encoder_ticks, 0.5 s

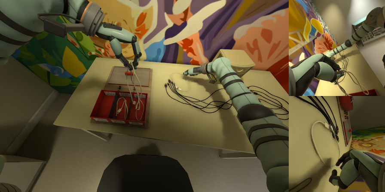R joints 58 41 -21 51 104 -69 -82, 704 -293 30, 53 -6 -85, 11 99 0, 6, tips 15 26 90, 15 53 92, 5 37 63. L joints 90 63 -44 113 140 -79 26, 418 47 341, -22 -20 -96, -28 95 -14, 0, tips 19 -36 104, 18 -47 105, 4 -43 102. Torso joints 171. Base. Head 2 44. Camera 188 2 533, 55 2 -84, 3 -100 -1
2709,2514,1804,2629,3231,1263,1119,6,15,26,90,15,53,92,5,37,63,3077,2768,1549,3337,3638,1154,2341,0,19,-36,104,18,-47,105,4,-43,102,171,0,0,2048,2066,2549

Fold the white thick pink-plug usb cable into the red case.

2710,2513,1804,2625,3232,1263,1118,7,15,26,90,15,53,92,5,37,62,3058,2746,1539,3312,3615,1156,2315,0,18,-37,103,17,-41,103,4,-43,102,171,0,0,2048,2065,2547
